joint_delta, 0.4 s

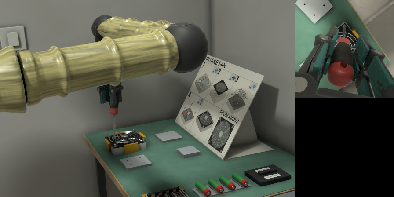R joints 92 15 89 99 -88 -89 66, 666 153 207, 0 1 -100, -32 95 1, 31. Torso joints 675. Base. Camera -109 -1119 631, 57 78 -28, 80 -60 -6

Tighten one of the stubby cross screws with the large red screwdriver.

R498502503502496499030469 T499 B500500500
